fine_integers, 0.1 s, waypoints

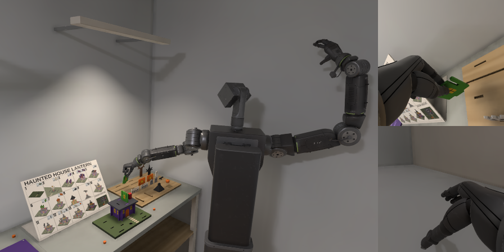R 129 -361 960, 96 28 -6, -8 45 89, 81, tips 13 -10 103, 18 89 104, 3 90 105, -11 90 102, -24 88 86. L 283 669 142, -14 23 -96, -9 -97 -22, 0, tips 12 -34 105, 14 -46 106, 5 -37 56, -8 -34 50, -18 -34 45. Base. Camera -1123 108 818, 97 11 -21, 12 -99 6
12948,-36086,95958,6902,15972,10497,8060,1256,-1037,10329,1773,8910,10423,331,8974,10524,-1054,9004,10213,-2368,8793,8571,28297,66923,14204,-29052,1156,2181,0,1224,-3383,10515,1354,-4580,10600,511,-3680,5560,-839,-3411,5039,-1834,-3423,4530,0,0,0

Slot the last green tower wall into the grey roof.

12999,-36094,95951,6949,16015,10512,8060,1252,-1034,10329,1776,8898,10428,330,8961,10529,-1056,8989,10218,-2367,8783,8577,23736,66904,16422,-28660,-1811,2305,0,1359,-4291,10237,1502,-3729,10306,508,-3679,5546,-846,-3366,5057,-1794,-3391,4572,-6,27,1
